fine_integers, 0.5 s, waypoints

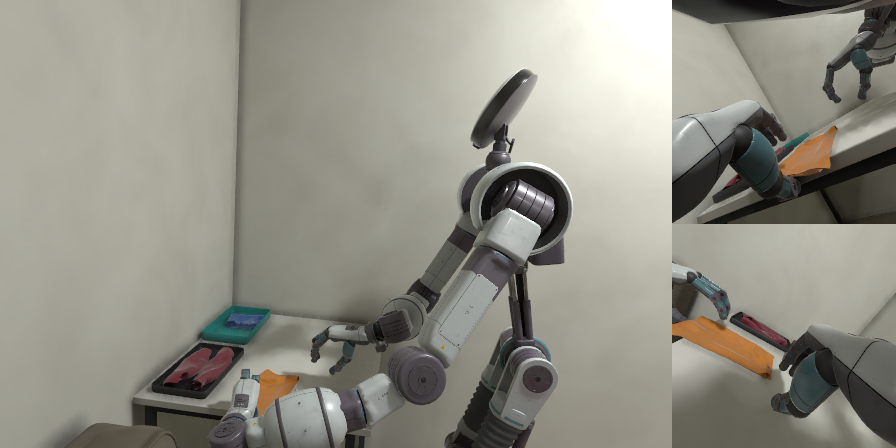R 512 77 73, 45 -6 -89, 88 -13 45, 44, tips 21 26 154, 30 90 155, 6 90 155. L 677 288 31, 20 -78 -59, -15 57 -81, 72, tips 22 -13 153, 30 -104 155, 5 -106 155. Base. Camera 293 1400 704, 16 -98 -14, -98 -17 6
51205,7743,7342,20856,17977,4346,4382,2083,2586,15358,3002,9016,15483,587,8999,15464,67705,28797,3062,-3485,26852,-13575,7208,2159,-1250,15347,3004,-10420,15468,547,-10576,15456,0,0,0

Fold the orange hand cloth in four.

51184,7742,7362,20854,17974,4344,4415,2096,2563,15360,2997,9042,15480,591,9005,15461,67654,28722,4724,-3491,26881,-13556,5868,2164,-1813,15348,3001,-9650,15479,551,-9638,15460,4,0,0
